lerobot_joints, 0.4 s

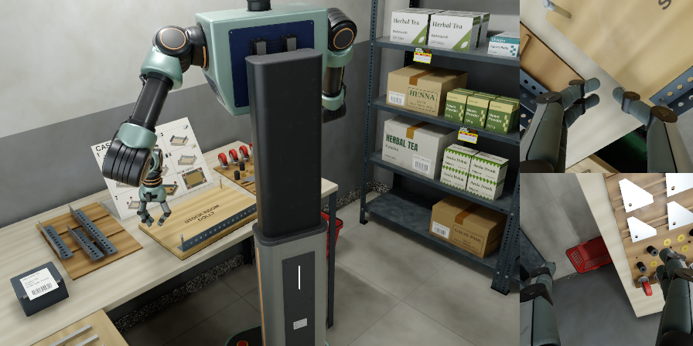R joints 20 10 89 10 -109 -90, 513 -302 221, 0 0 -100, 0 100 0, 126, tips 0 -75 146, 12 74 147, -12 74 147. L joints -45 32 120 17 -69 79, 198 358 96, 7 9 -99, -48 -87 -11, 16, tips 0 17 145, 12 -16 146, -12 -16 147. Torso joints 917. Base. Camera -1098 413 895, 84 -28 -46, -35 -94 -6
{"right_j1.pos": 19.8, "right_j2.pos": 10.3, "right_j3.pos": 89.3, "right_j4.pos": 10.3, "right_j5.pos": -109.2, "right_j6.pos": -90.1, "right_grip.pos": 100, "right_thumb_x.pos": 0.0, "right_thumb_y.pos": -74.9, "right_thumb_z.pos": 145.6, "right_index_x.pos": 11.5, "right_index_y.pos": 73.7, "right_index_z.pos": 146.7, "right_middle_x.pos": -11.5, "right_middle_y.pos": 73.7, "right_middle_z.pos": 146.7, "left_j1.pos": -45.1, "left_j2.pos": 32.2, "left_j3.pos": 119.9, "left_j4.pos": 17.0, "left_j5.pos": -69.4, "left_j6.pos": 79.2, "left_grip.pos": 12, "left_thumb_x.pos": 0.0, "left_thumb_y.pos": 16.6, "left_thumb_z.pos": 145.4, "left_index_x.pos": 11.5, "left_index_y.pos": -16.0, "left_index_z.pos": 146.5, "left_middle_x.pos": -11.5, "left_middle_y.pos": -16.0, "left_middle_z.pos": 146.6, "t1.pos": 917.4, "forward.pos": 0.0, "left.pos": 0.0, "turn_left.pos": 0.0}

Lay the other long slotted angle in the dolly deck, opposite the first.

{"right_j1.pos": 19.7, "right_j2.pos": 10.4, "right_j3.pos": 89.6, "right_j4.pos": 10.4, "right_j5.pos": -109.3, "right_j6.pos": -90.1, "right_grip.pos": 100, "right_thumb_x.pos": 0.0, "right_thumb_y.pos": -74.9, "right_thumb_z.pos": 145.6, "right_index_x.pos": 11.5, "right_index_y.pos": 73.6, "right_index_z.pos": 146.8, "right_middle_x.pos": -11.5, "right_middle_y.pos": 73.6, "right_middle_z.pos": 146.8, "left_j1.pos": -33.5, "left_j2.pos": 49.5, "left_j3.pos": 104.3, "left_j4.pos": 40.0, "left_j5.pos": -64.9, "left_j6.pos": 94.8, "left_grip.pos": 13, "left_thumb_x.pos": 0.0, "left_thumb_y.pos": 17.1, "left_thumb_z.pos": 145.3, "left_index_x.pos": 11.5, "left_index_y.pos": -15.8, "left_index_z.pos": 146.4, "left_middle_x.pos": -11.5, "left_middle_y.pos": -15.8, "left_middle_z.pos": 146.5, "t1.pos": 917.3, "forward.pos": 0.0, "left.pos": 0.3, "turn_left.pos": 0.0}
